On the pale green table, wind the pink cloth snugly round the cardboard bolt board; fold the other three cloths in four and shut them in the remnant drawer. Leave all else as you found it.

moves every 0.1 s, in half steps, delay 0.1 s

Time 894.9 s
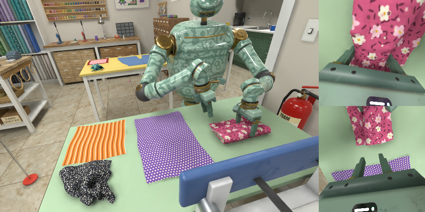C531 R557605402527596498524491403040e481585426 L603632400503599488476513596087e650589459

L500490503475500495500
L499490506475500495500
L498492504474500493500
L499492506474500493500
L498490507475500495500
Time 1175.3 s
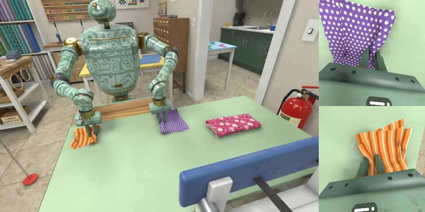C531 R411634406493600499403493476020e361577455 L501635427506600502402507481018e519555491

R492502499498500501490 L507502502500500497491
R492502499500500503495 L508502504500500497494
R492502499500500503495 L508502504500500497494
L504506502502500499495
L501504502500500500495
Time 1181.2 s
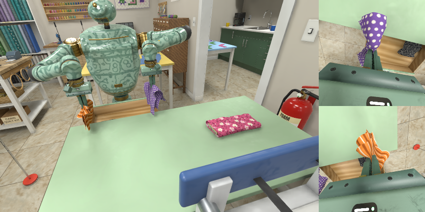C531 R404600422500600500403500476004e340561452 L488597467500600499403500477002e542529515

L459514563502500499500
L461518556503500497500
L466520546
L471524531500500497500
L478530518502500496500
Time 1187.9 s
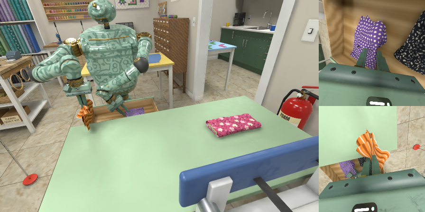C531 R404600422500600500403500476004e340562452 L440647476551585512417552480027e474566480

L513468500495500528500
L521468501493500529500e593492512
L531470503493500529500
L542472504493500529500
L554476505495500528500
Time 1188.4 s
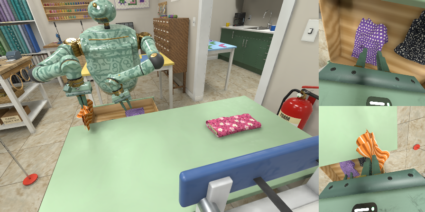C531 R404600422500600500403500476004e340562452 L446638476525597506406526477027e497562482

L559480508493500526500
L539488507496500517500
hold
hold
hold
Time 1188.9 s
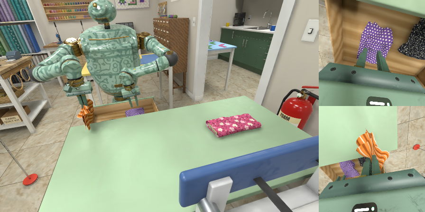C531 R404600422500600500403500476004e340562452 L455634477510600502403510477027e519561492

hold
hold
hold
hold
hold
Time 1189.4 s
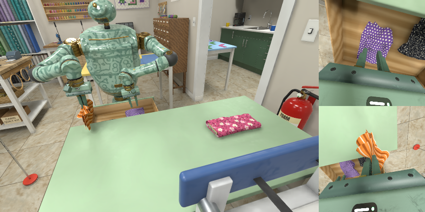C531 R404600422500600500403500476004e340562452 L455634477510599502403510477027e518561492

hold
hold
hold
hold
hold
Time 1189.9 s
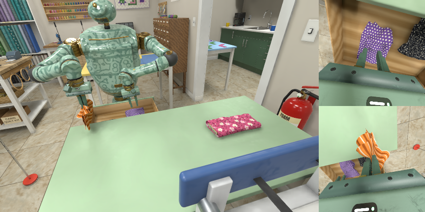C531 R404600422500600500403500476004e340562452 L455634477510599502403510477027e518561492

hold
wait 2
L466504487494500492495
L432508471487502485500
L425514466485504482495
L436522470485504482500
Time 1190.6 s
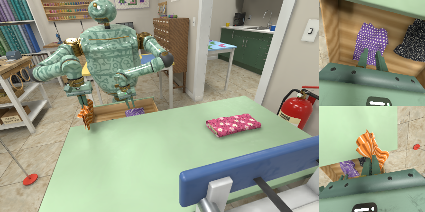C531 R404600422500600500403500476004e340562452 L448635474516599498404515477022e508561486

L451530476483504483495e415522482
L459540479482504484500
L468558483482506484496
L474566485483506483500
L488544492490504490497
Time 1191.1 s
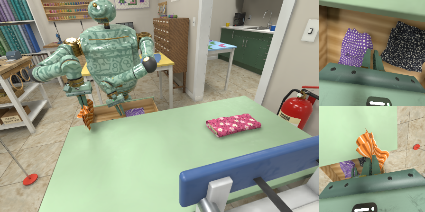C531 R404600422500600500403500476004e340562452 L435646467532593482407528477009e484568482

L499514498496502498500
L501502502498500501497
L500500500500500500500
hold
hold
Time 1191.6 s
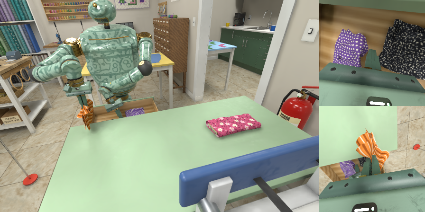C531 R404600422500600500403500476004e340562452 L433652466536590477408531477000e479572483

hold
hold
hold
hold
hold
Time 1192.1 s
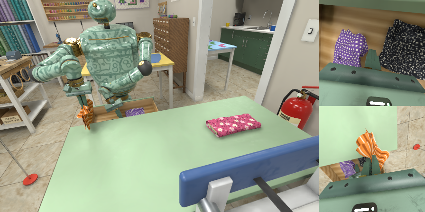C531 R404600422500600500403500476004e340562452 L433652466536590477408531477000e479572483

hold
hold
L515508509501500494500
L526516515502500490500
L527518514502500490500
L523516509502500490500
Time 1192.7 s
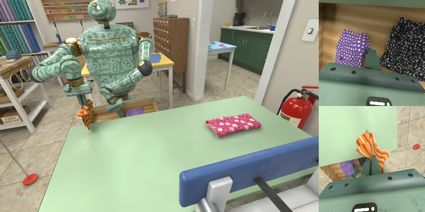C531 R404600422500600500403500476004e340562452 L436654467539589478409535478000e479572483

L519516507
L515516506500500497500
L514514504
L511512504
L505508503
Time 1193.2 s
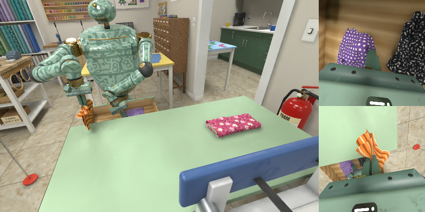C531 R404600422500600500403500476004e340562452 L441658469544587479411539478000e480575484

hold
hold
hold
L503504497
L504502492
L507502484
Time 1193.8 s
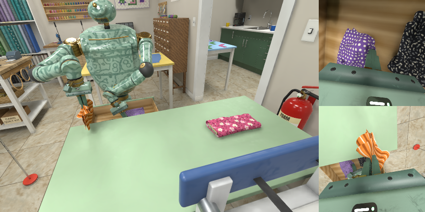C531 R404600422500600500403500476004e340562452 L441659469544587479411539478000e481575484

L506502479
L505502478
L504502476
L505502475
L505502478
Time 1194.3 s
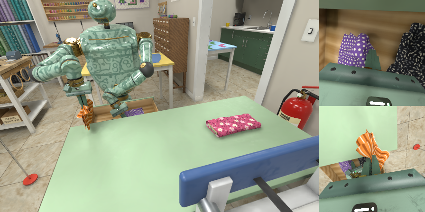C531 R404600422500600500403500476004e340562452 L443659463544587479411539478000e481575484

L505502478
L505502478
L505502478
L505502478
hold
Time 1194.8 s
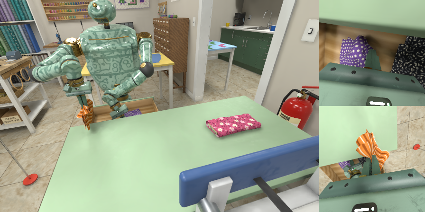C531 R404600422500600500403500476004e340562452 L444659457544587479411539478000e481575484

hold
hold
hold
L492494499
L483488498
L484480500500500503500
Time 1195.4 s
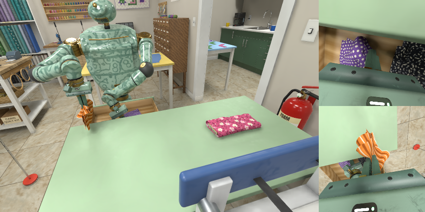C531 R404600422500600500403500476004e340562452 L443658456544587479411539478000e481575484

L487472503498500507500
L490464503495500512500
L493460504491502515500
L495474504495502509500
hold
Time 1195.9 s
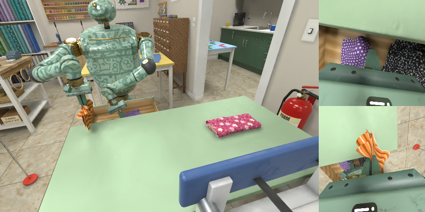C531 R404600422500600500403500476004e340562452 L440650456535590475407530477000e485570482

hold
hold
L511488504496500511540
L524478506494500521500
L529474507492500525500
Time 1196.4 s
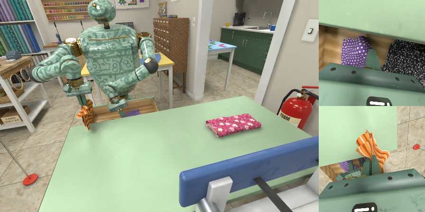C531 R404600422500600500403500476004e340562452 L441648457530592473406524477012e488568482

L526476507492500522500
L517484504496500514500
hold
hold
hold
